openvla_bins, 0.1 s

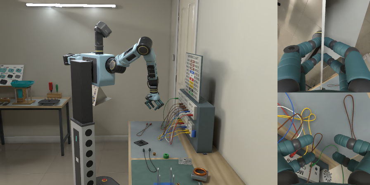R 116 130 1828, 4 96 26, -75 -14 65, 31, tips 19 -23 109, 19 24 109, -19 23 109, -19 -24 109. L -459 -165 2465, -21 98 5, 77 13 62, 0, tips 19 4 129, 19 -8 129, -19 -9 130, -19 3 129. Base. Camera 713, 1 -98 -21

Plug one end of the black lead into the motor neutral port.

128 128 128 128 128 128 71 128 128 128 128 128 128 128 128 128 128 128 128 128 128 128 128 128 128 0 128 128 128 128 128 128 128 128 128 128 128 128 128 128 128
